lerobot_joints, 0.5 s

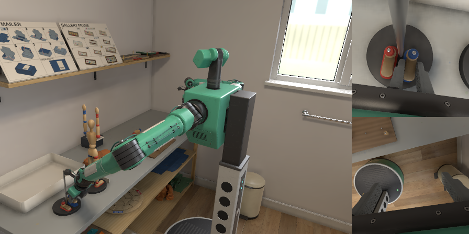R joints 21 86 -19 123 -92 94 -146, 420 -457 280, 0 0 -100, 0 -100 0, 110. L joints 39 84 -77 95 60 -24 32, 514 596 44, 52 1 -85, 3 -100 0, 20. Torso joints 703. Base. Camera -449 1342 927, 44 -83 -34, -87 -49 6
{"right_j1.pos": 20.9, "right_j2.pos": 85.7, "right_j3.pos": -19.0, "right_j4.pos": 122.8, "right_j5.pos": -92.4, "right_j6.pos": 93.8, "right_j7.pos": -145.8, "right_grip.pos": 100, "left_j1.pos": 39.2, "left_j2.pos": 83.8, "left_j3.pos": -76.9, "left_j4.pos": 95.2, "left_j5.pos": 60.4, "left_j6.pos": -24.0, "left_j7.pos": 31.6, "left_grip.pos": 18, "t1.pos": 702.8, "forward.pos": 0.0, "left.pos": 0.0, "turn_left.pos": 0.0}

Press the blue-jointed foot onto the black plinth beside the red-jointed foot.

{"right_j1.pos": 20.9, "right_j2.pos": 85.7, "right_j3.pos": -19.0, "right_j4.pos": 122.8, "right_j5.pos": -92.4, "right_j6.pos": 93.8, "right_j7.pos": -145.8, "right_grip.pos": 100, "left_j1.pos": 38.6, "left_j2.pos": 83.1, "left_j3.pos": -77.1, "left_j4.pos": 94.3, "left_j5.pos": 59.5, "left_j6.pos": -23.2, "left_j7.pos": 32.3, "left_grip.pos": 0, "t1.pos": 702.8, "forward.pos": 0.0, "left.pos": 0.0, "turn_left.pos": 0.0}
